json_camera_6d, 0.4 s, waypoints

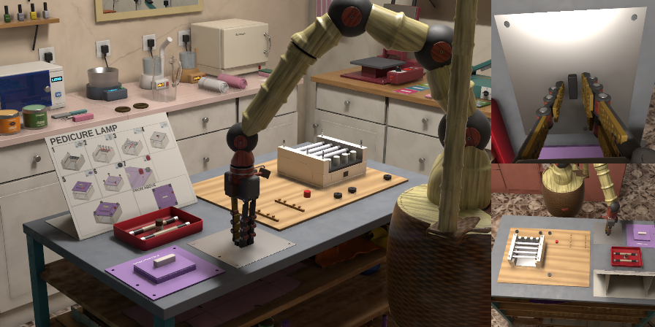R -12 197 2009, -1 95 31, 68 24 -70, 28. Base. Camera 844, 0 -95 -31
{"arm": {"position": [-0.012, 0.197, 2.009], "rotation": [0.736, -0.205, 0.645, 0.676, 0.237, -0.697], "gripper": 0.028}, "base": [0.000, 0.000, 0.000]}

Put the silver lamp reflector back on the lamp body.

{"arm": {"position": [-0.011, 0.197, 2.009], "rotation": [0.734, -0.207, 0.647, 0.680, 0.236, -0.695], "gripper": 0.000}, "base": [0.000, 0.000, 0.000]}
